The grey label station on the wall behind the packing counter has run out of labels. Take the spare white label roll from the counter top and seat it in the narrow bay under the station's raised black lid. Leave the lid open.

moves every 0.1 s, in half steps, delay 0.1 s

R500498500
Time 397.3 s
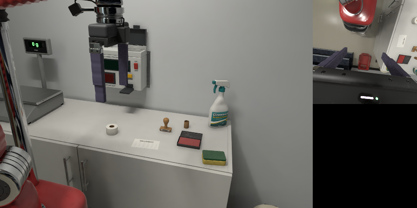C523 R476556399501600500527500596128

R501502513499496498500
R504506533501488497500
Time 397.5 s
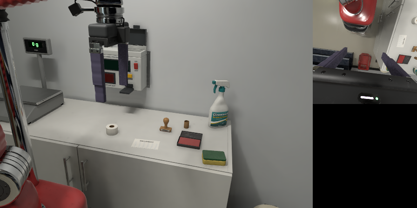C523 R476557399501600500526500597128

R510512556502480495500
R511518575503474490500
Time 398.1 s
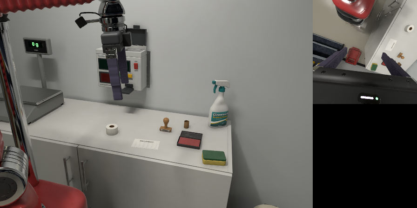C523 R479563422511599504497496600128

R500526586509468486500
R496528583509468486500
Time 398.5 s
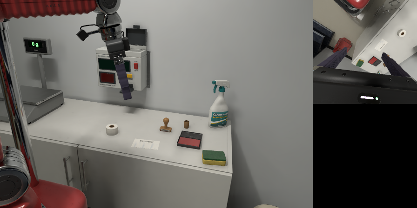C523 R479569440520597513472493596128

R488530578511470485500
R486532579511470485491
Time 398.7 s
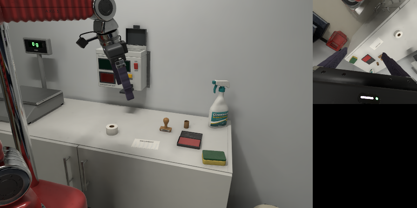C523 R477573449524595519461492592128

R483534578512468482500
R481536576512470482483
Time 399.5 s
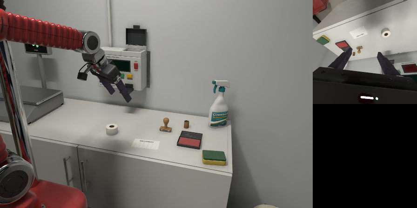C523 R467591483533582547423495564094

R459560570517474483500
R456562567517476484500
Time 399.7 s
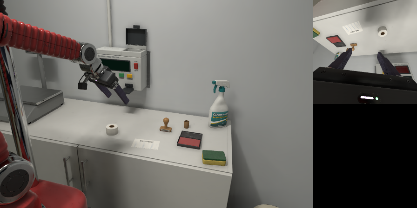C523 R463598491533577555417497555094

R456566563518478486500
R455572559516480487500
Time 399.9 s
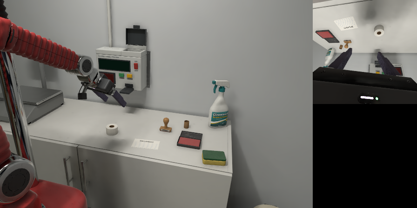C523 R458605498533571562412498548094

R456576552517484489500
R458580545516486491500
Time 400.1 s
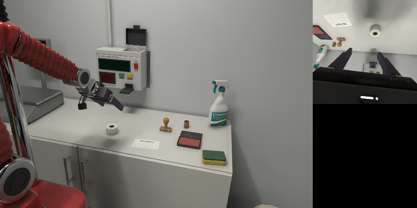C523 R454613505531566568409500542094

R465578536515490494500
R473572524511494496500
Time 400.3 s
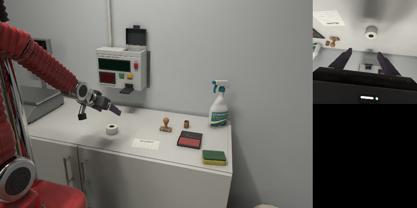C523 R450622509530561573407500537094

R484560513509496496500
R492546507
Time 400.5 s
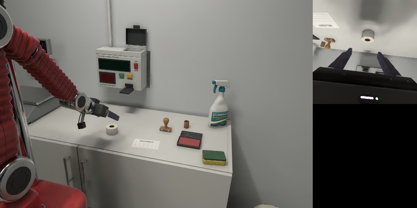C523 R447630511530558576407501536094

R496528501504498500500
R498510501
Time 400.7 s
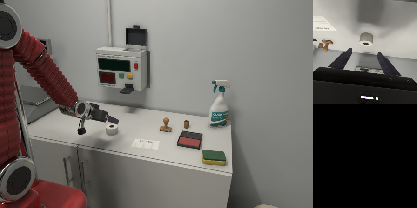C523 R447634512529556577406500535094

R500500500
hold
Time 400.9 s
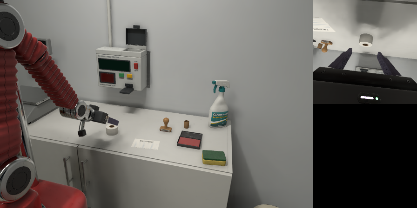C523 R447635512529556578406500535094

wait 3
R500496500
hold
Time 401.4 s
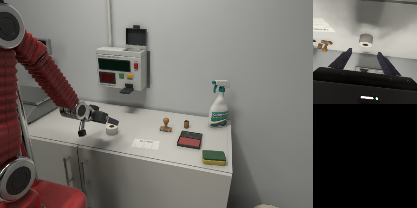C523 R447635512529556578406500535094

hold
R501500502
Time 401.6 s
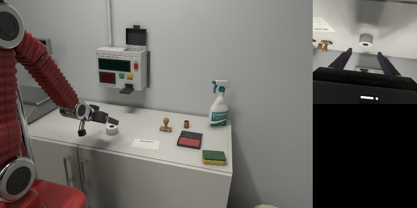C523 R447635512529556578406500535094

R504514509
R506530521
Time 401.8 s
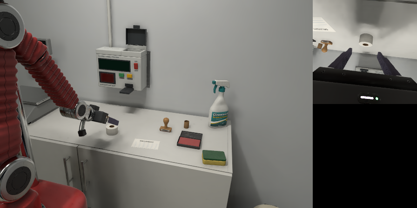C523 R447635513529556578406500535094

R510542530
R512550536
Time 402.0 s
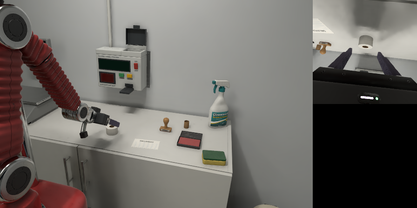C523 R448640515529556578406500535094

R513546532
R510538526
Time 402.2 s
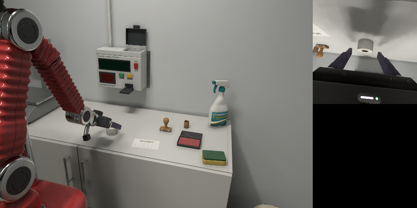C523 R449646519529556578406500535094

R507526519
R503516512
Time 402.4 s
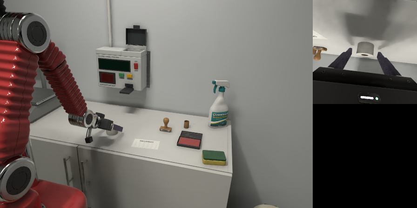C523 R450650522529556578406500535094

R500506506
R501500502
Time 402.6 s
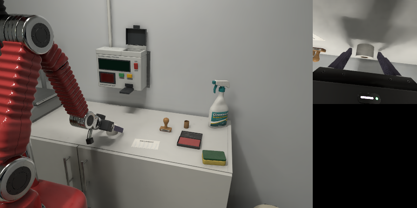C523 R450651523529556578406500535094

hold
hold
R500498500500500500460
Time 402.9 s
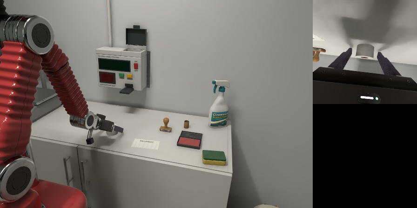C523 R451651523529556578406500535094

R500498500500500500460
R500498500500500500460
hold
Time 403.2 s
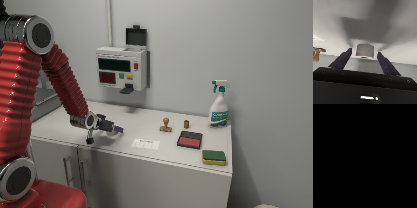C523 R451651523529556578406500535090

R500498500500500500460
hold
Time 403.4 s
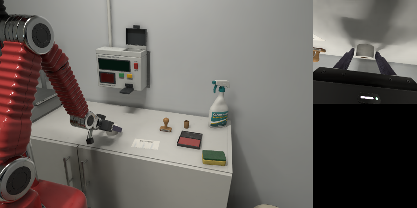C523 R451651523529556578406500535072

hold
hold
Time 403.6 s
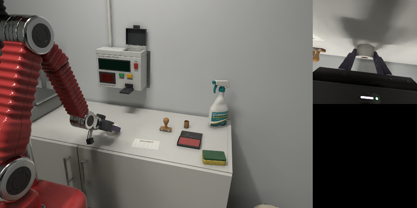C523 R451651523529556578406500535060

hold
hold
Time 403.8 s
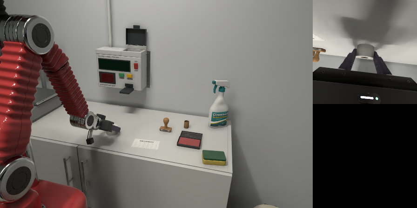C523 R451651523529556578406500535059

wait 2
R500480500
R501460502
R501436508
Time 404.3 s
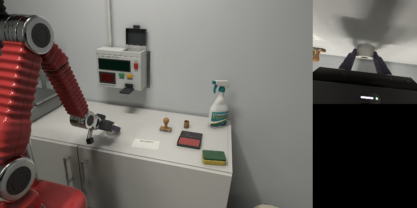C523 R451650523529556578406500535059

R503418512
R505404517
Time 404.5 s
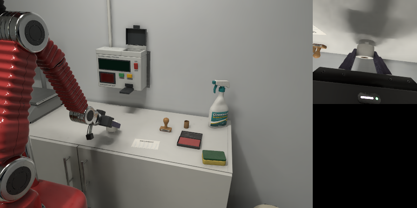C523 R451644524529556578406500535059

R508396525
R510392530
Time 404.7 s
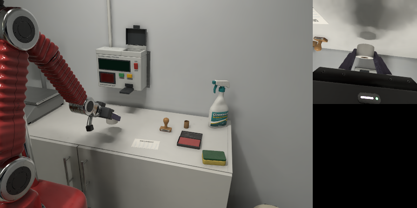C523 R451633526529556578406500535059

R510394537
R512396541
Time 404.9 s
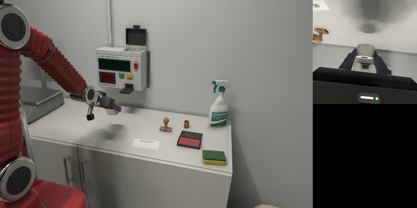C523 R452622529529556578406500535059

R513396542
R514398546
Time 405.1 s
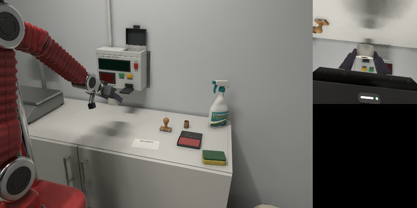C523 R454610533529556578406500535059

R514400551502498499500
R515402554
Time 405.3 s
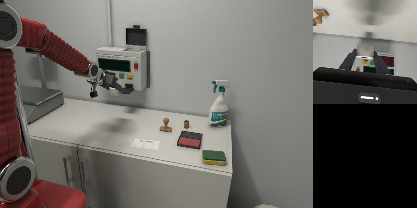C523 R455599538528556578406500534059

R516404556502498499500
R517406558500496500500
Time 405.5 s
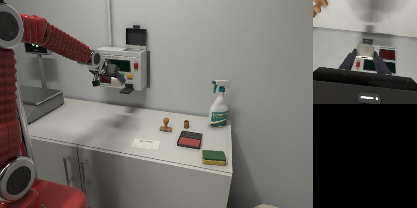C523 R457589544528556578406500534059

R518408562500496500500
R517410564502496499500
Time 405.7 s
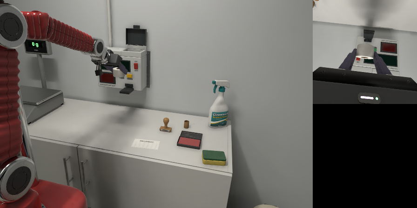C523 R459579550527556578405500533059

R518412568502494499500
R521416574502494499500
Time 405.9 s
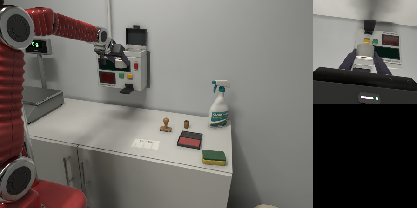C523 R461569557526556579405500531059

R521424575502496499500
R521436574
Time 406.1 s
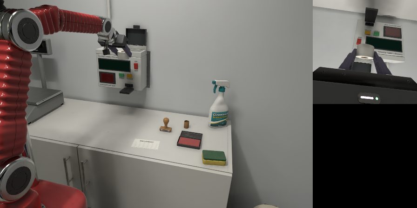C523 R463560565524557579404500529059

R518450568502498499500
R514470557
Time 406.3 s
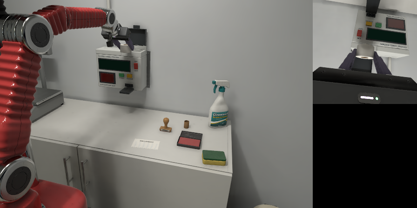C523 R465553572523557579404500528059

R511484543
R507492523
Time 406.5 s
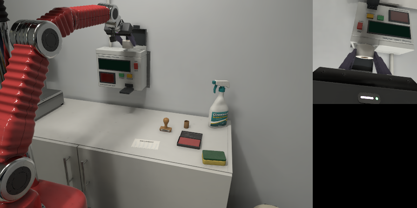C523 R467550579523557579404500528059

hold
R500496500502498499500
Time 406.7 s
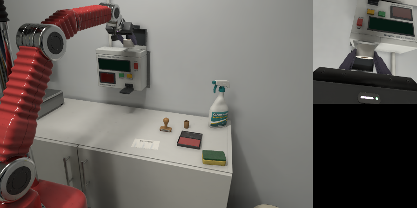C523 R468549582523556579404500528059

hold
R500498500500500500500
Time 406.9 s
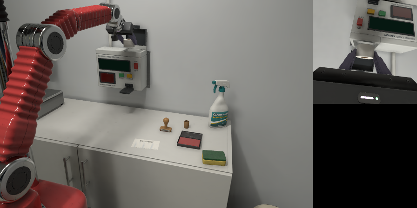C523 R468549582523556580404500527059

hold
hold
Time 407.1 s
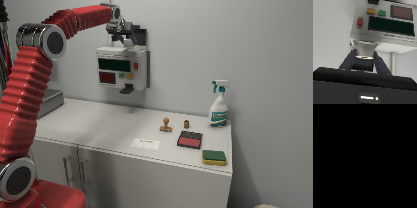C523 R468549582523556580404500527059

R504498516
R510498535
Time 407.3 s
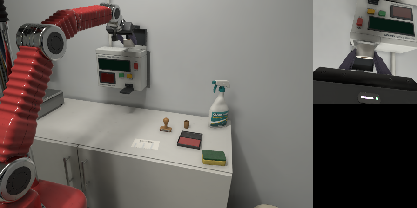C523 R468549582523556580404500527059

R513500549
R514502552
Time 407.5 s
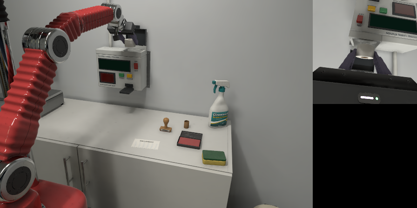C523 R469549587523556580404500527059

R514512551
R513520542
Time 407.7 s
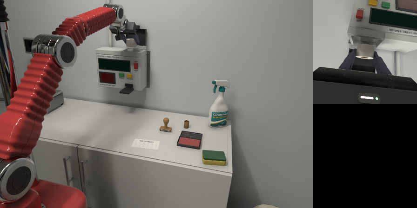C523 R471550592522556580404500527059

R508528527
R503532512
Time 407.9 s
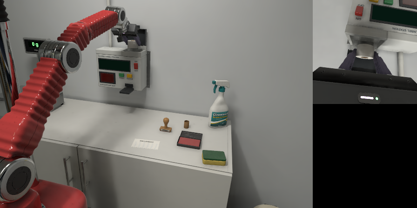C523 R472553597522556580404500527059

R499530503
R500528500
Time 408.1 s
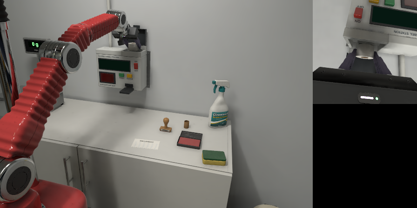C523 R472557598523556580404500527059

R500524500
R499520498
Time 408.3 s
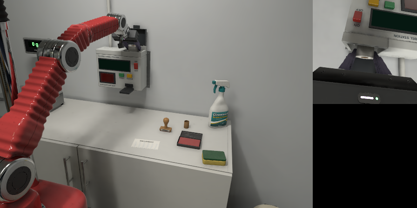C523 R472560598523556580404500527059

R499514498
R500510500
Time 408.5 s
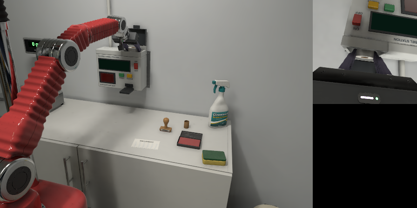C523 R472562597523556580404500527059

hold
hold
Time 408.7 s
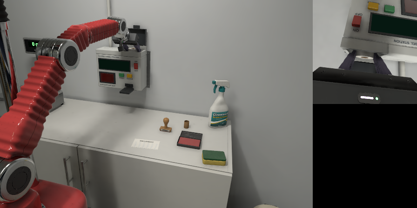C523 R472563598522555580404500527059

hold
R500500500500498500512
hold
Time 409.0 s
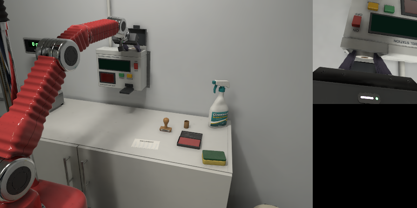C523 R472563598522556580404500527059

hold
hold
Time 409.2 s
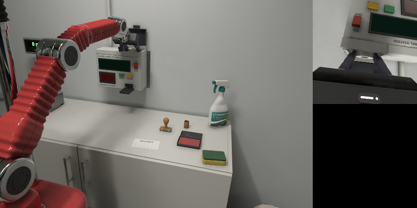C523 R472563598522556580403500526059

hold
hold
hold
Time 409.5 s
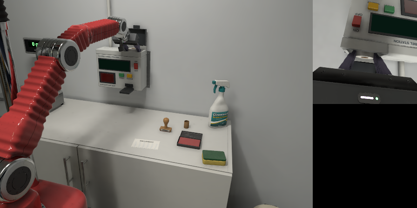C523 R472563598522556580403500526060

hold
hold
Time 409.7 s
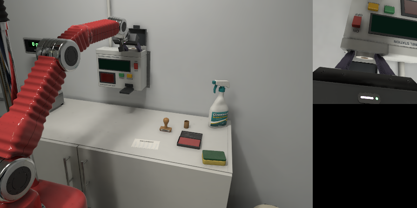C523 R472564598522556580403500526071

hold
R499492496
R498482490
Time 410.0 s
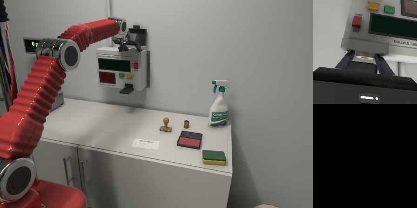C523 R472563597522556580403500526071

R494468479
R491458467
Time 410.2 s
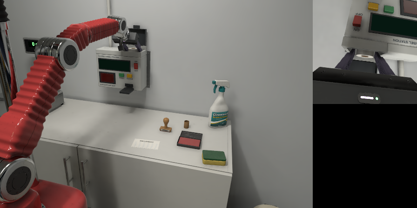C523 R472561596522556580403500526071

R488452453500500500521
R485446439
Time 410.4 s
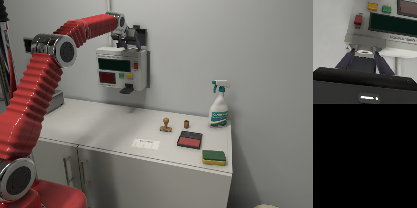C523 R471557592522555580403500526071

R481442430
R478444423498500501500
